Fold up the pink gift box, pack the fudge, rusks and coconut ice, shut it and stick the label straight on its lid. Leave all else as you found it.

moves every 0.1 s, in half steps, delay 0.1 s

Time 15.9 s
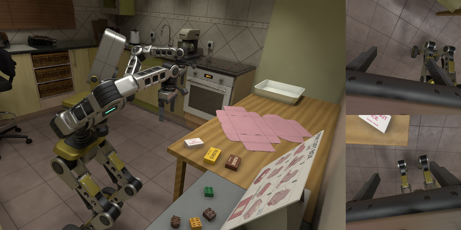C526 R501613479500600500460500408110e449572432 L517612583500600500460500408110e450569607

hold
R500496500 L500496500
R500488500e500486500 L500486500e500486500
R500474500e500472500 L500474500e500472500
R500462500e500462500 L500464500e500462500
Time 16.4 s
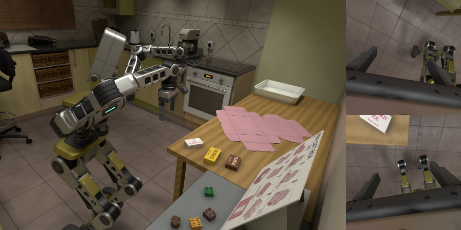C526 R501611479500600500460500408110e448571432 L517610583500600500460500408110e450568607

R500454500e499458501 L500454500e500458500
R500448500e500456503 L500446500e500456497
R500452500e499458501 L500452500e500458497
R500458500e500460500 L500460500e500460500
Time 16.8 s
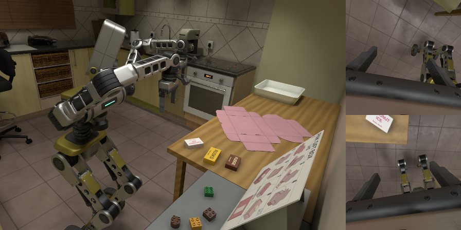C526 R501600479500600500460500408110e448562432 L517599583500600500460500408110e450558607

R500460500e500460500 L500462500e500460500
R500464500e501460499 L500464500e500460500
R500464500e501460499 L500462500e500460500
R500462500e501460499 L500460500e500460500
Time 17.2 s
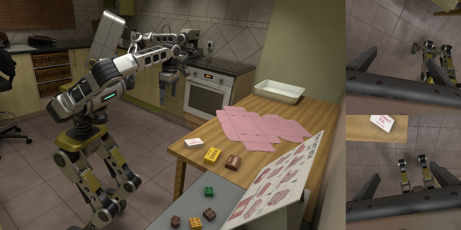C526 R501592479500600500460500408110e448553432 L517591583500600500460500408110e450550607

R500458500e500460500 L500458500e500460500
R500458500e500460500 L500460500e500460500
R500460500e500460500 L500462500e500460500
R500462500e500460500 L500462500e500460500
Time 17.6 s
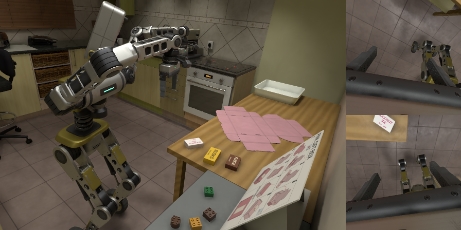C526 R501582479500600500460500408110e448542432 L517581583500600500460500408110e450538607

R500460500e500460500 L500460500e500460500
R500464500e501460499 L500464500e500462503
R500476500e501464496 L500476500e499466504
R500490500 L500490500
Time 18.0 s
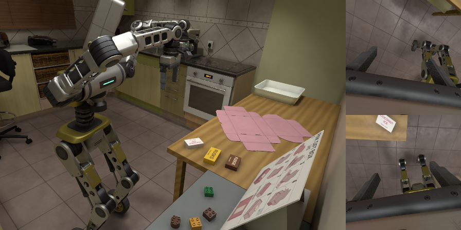C526 R501575479500600500460500408110e448535432 L517574583500600500460500408110e450532607

hold
hold
hold
hold
hold
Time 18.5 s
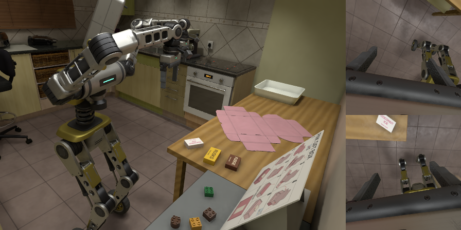C526 R501574479500600500460500408110e448533432 L517573583500600500460500408110e450530607

L500500500
L500504503497500500500
L500510503494498500500
L499518504493496502500
L499526504490496502500e504526522
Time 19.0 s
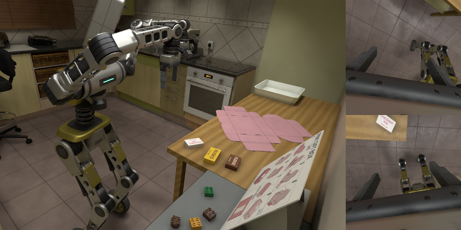C526 R501574479500600500460500408110e448533432 L517575583500600497461497408110e450531608

L500534503487496502500e506536529
L500542503485496505500e506542529
L500548497482496505500e508548529
L499554489482496505500e511556532
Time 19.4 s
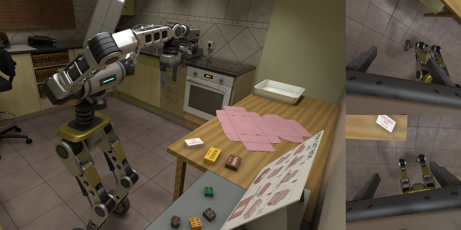C526 R501574479500600500460500408110e448533432 L517583584497599487464487408110e451538614

L500558479480496507500e516562530
L501562469478498507500e521568527
L502564456476502508500e527574524
L502564442476506511500e536576517
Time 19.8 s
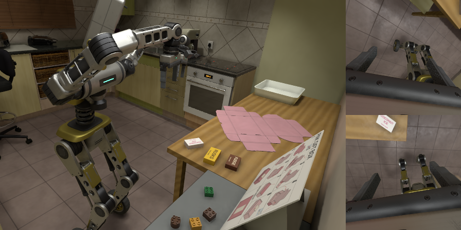C526 R501574479500600500460500408110e448533432 L517596578493595471467470411110e454551621

L500562426476508511500e543580509
L496558412478512509500e551582501
L493552398479516508500e556578492
L488544386479518508500
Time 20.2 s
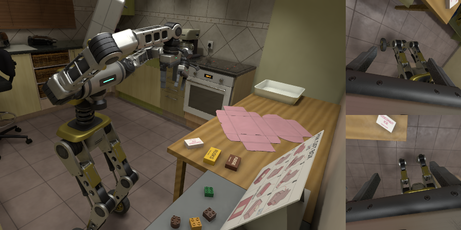C526 R501574479500600500460500408110e448533432 L517609561483588456463453420110e464569623

L480534376482522508500e571570470
L472524371483526506500e575560457
L462514367486530503500e578548444
L449506369492532500500e579536434
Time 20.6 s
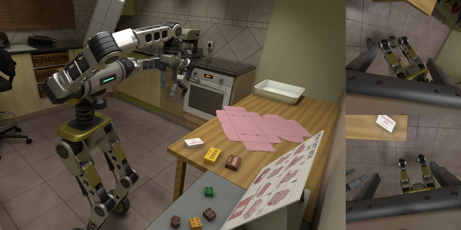C526 R501574479500600500460500408110e449532431 L512616534469580449453441435110e479584616

L441500375494534497500e576520429
L431496383496536496500e573508420
R500500500 L423494392500536494500e570496412
L416496405504536490500e564484407
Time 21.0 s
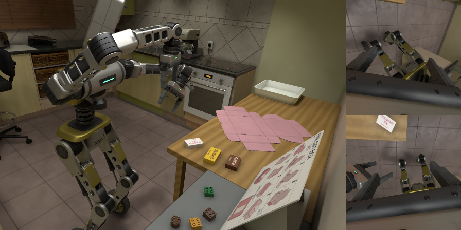C526 R501574479500600500460500408110e448533432 L498616507458580456436440451110e496589600

L413498420505536486500e554472408
L414502437509534484500e545464403
L417508451511532483500e535456405
L423514462512532481500e526450407
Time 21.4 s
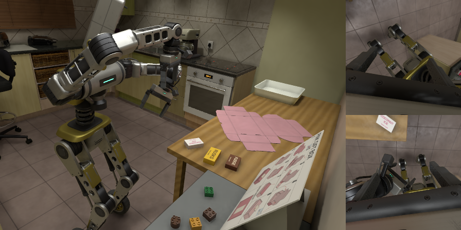C526 R501574479500600500460500408110e448533432 L477617489459588475417452469110e510581573

L435518473512532478500e516440412
L458522481510530474500e505436418
L485522481509526473500e497432432
L512520478506524473500e490434442
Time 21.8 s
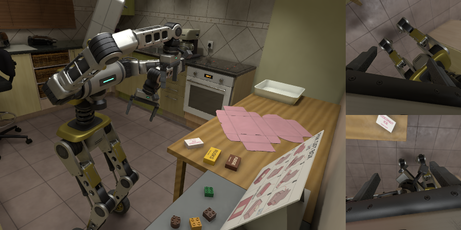C526 R501574479500600500460500408110e449533432 L467621485470595490406469485110e512571559

L533516479505522474500e485438457
L544510478503518476500e483442465
L547506481502516477500e482448473
L545504484503514479500e482454478
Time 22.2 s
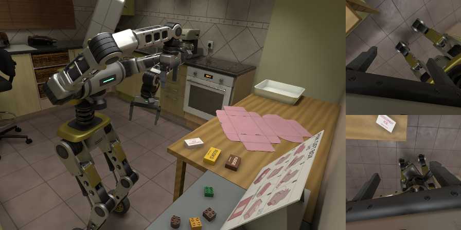C526 R501574479500600500460500408110e449533432 L474624480488599497401488499110e509557548

L542502487503510481500e482462481
L536498490501508484500e484468485
L529498494501508487500e487476491
L520498496502506491500e491484492
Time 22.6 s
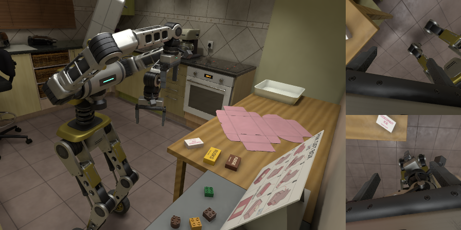C526 R501574479500600500460500408110e449533432 L483624477501600499400501507110e505549543

L511498497501502496500e494490495
L504500498500500497500
hold
L500500500
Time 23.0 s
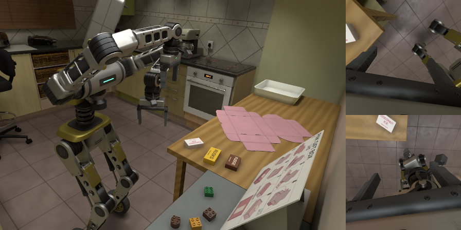C526 R501574479500600500460500408110e449533432 L485624477504600500400504508110e504546542

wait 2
R501500501
R503498506504502498500
R506498511507504495500
R509496517511506494500
R511494524515508492500
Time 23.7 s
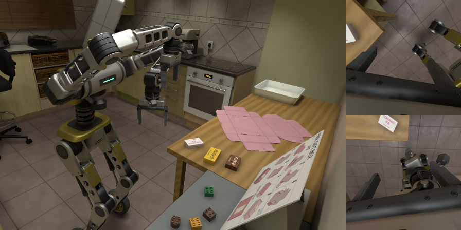C526 R502574480501600503459503409110e448533431 L485624477504600500400504508110e504546542

R516490530519510491500e497498494
R517486537524512489500e494496495
R522480541529514489500e494496492
R525474547533516487500e495498490
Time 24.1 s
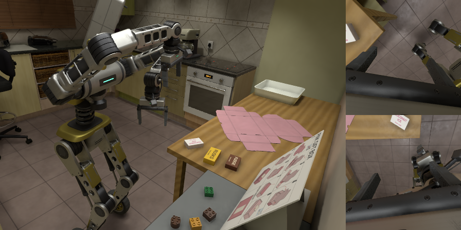C526 R505572486509598516453519414110e448533430 L485624477504600499400504508110e504546542

R526466551536520487500e494500489
R526456554542520487500e495500487
R528446555546522488500e494500486
R529436554552524491500e494500486
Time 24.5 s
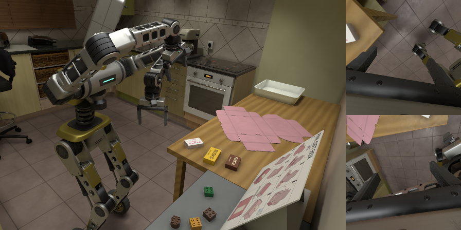C526 R512563499524587544444549433110e447532428 L485624477504600500400504508110e504546542

R529424551556526492500e492500485
R528412547561526493500e491500483
R526408540565528500500e492502482
R528418531573530515500e498510479
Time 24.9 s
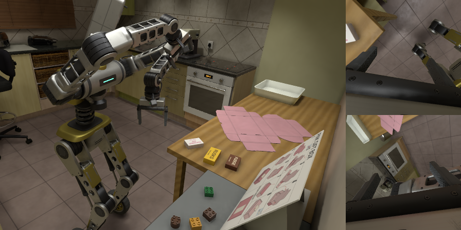C526 R517548509537564567438571466110e445532425 L485624477504600500400504508110e504546542

R532448521582534537500e506520476
R543480504592538560500e510530471
R555500485597542575500e513538471
R568514464599546582500e513540471
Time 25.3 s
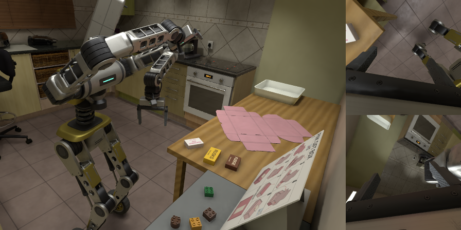C526 R524536513546528584420553526110e446536421 L485624477504600499400504508110e504546542

R575532444600548586500e512540473
R583554424602552590500
R585582404602556590500
R579610390600562589500
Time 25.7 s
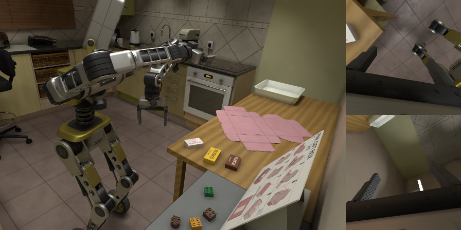C526 R540543502567503574432462563110e448544415 L485624477504600500400504508110e504546542

R563640378597568589500e506542476
R542666371593574585500e502538477
R514690366587582582500e502542477
R480706368579588580500e500542479
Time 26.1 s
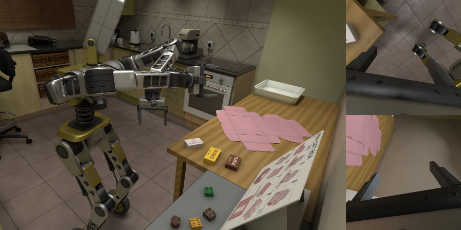C526 R554573476592515537506403524110e450554409 L485624477504600499400504508110e504546542

R452700375563590574500e501538484
R451658388534582561500e510530501
R476586410498556550500e519518518
R499528439478528542500e525512529
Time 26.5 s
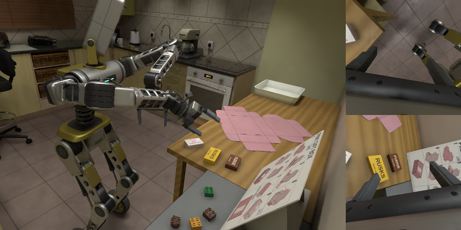C526 R547614449582557493550423460110e450563405 L485624477504600500400504508110e504546542

R501506460476512544500e526506534
R492504473482504543500e523506532
R485506484488496543500e520510526
R481508491495492544500e515508525
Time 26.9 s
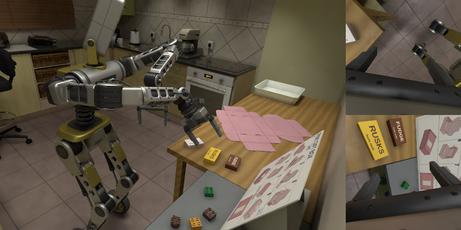C526 R545618439558577474568437462110e456565412 L485624477504600500400504508110e504546542

R477506498500488541500e515508522
R473504505503486538500
R472504510507484536500
R474504514510482534500
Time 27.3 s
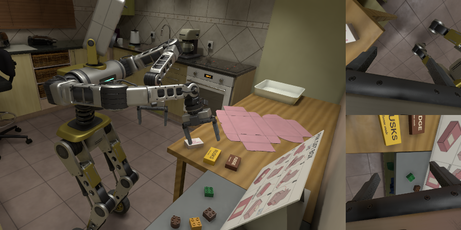C526 R540620438533592477587461470110e459567416 L485624477504600500400504508110e504546542

R474502517511482529500
R477500519514482526500
R478498518515484522500
R481498515514484518500
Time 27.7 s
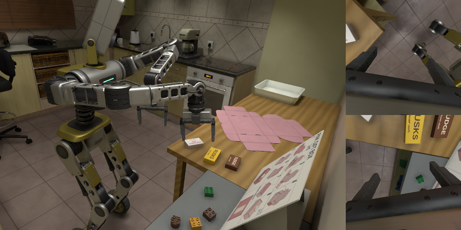C526 R535620442513598488597485480110e461569420 L485624477504600500400504508110e504546542

R484498515511486515500
R488498513509490511500
R492498509507492507500
R493500505504496504500
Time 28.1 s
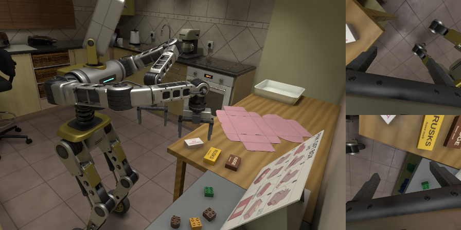C526 R531620445502600498599498489110e462570422 L485624477504600500400504508110e504546542

R497500503
hold
R501500499500500500500
R501500499
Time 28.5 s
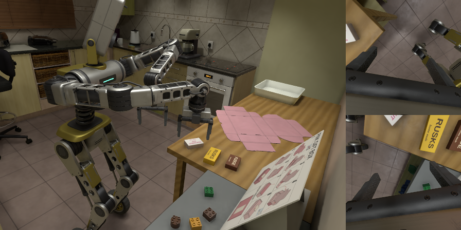C526 R530620446500600500600500491110e462570422 L485624477504600500400504508110e504546542

hold
B500500502
B500500508
B500500517
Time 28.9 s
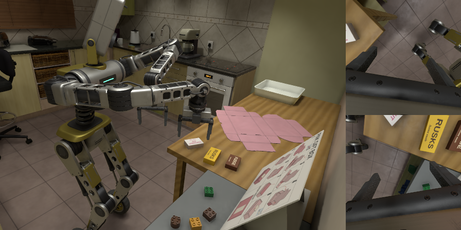C526 R531620446500600500600500492110e462570422 L485624477504600500400504508110e504546542

B500500526
R500500503 L500500503 B500500535
B500500542
B500500549
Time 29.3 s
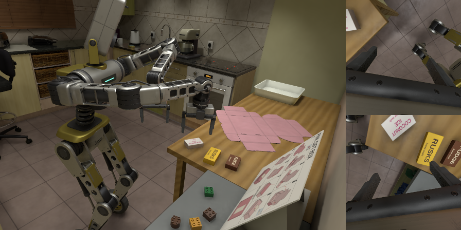C526 R536620457500600500600500501110e468570427 L487624485504600500400504499110e501546550

R501500501 B500500556
R501500501500498500500 B500500562
B500500567
B500500571
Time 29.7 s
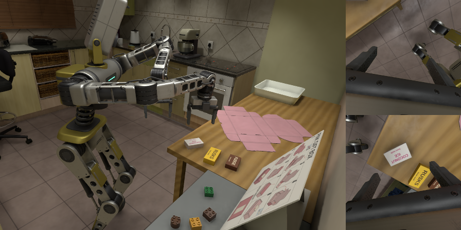C526 R542620481500600500598500519110e481570439 L490624500504600501402504481110e493546565

B500500575
B500500578
R499500501 B500500581
B500500582
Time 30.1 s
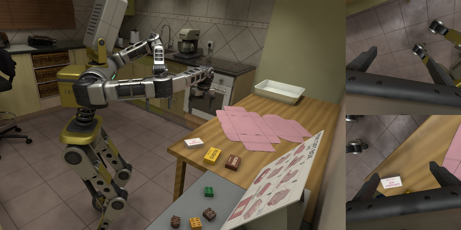C526 R545620514500600500591500541110e494570458 L490624519504600502409504459110e477546584

B500500582
B500500581
B500500579
B500500576
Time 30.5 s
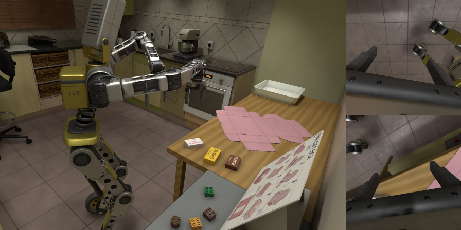C526 R539620549500600500578500563110e504570482 L484624540503600502422504438110e456546599

B500500573
B500500569
B500500564
B500500558
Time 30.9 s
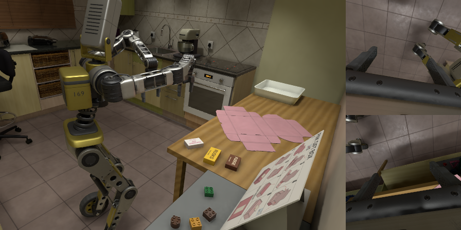C526 R526620577500600500563500578110e507570505 L475624557503600503437504422110e434546609

B500500551
R501500499 B500500544
B500500537
B500500529
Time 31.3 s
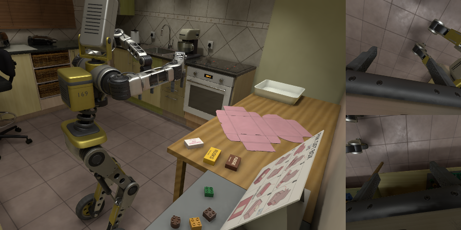C526 R515620594500600500550500587110e506570521 L467624567502600504449504414110e418546612

R501500499 B500500521
B500500512
R501500499500502500500 L501500499 B501500504
B506500498
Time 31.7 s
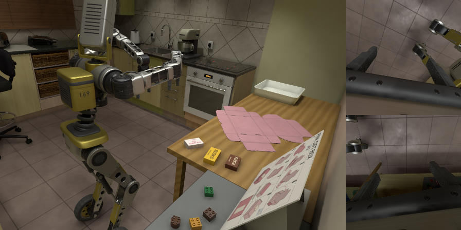C526 R510620600500600500545500589110e505570528 L463624570502600504454504411110e410546613

B514500496
B523500494
B532500492
B540500490
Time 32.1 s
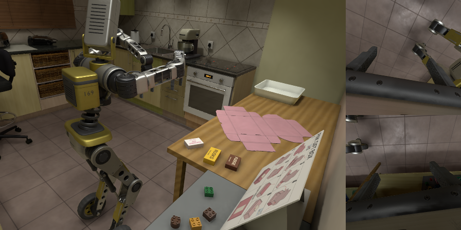C526 R518620604500600500548500588110e512570533 L471624575502600504453505412110e419546619

B547499488
B554499487
B559499486
B563499484
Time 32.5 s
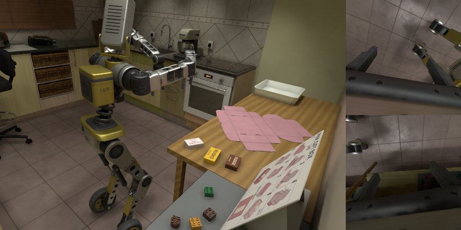C526 R536620614500600500551500586110e525570541 L488624586502600504450505414110e434546629

B566499483
B568499483
B569499483
B569499482
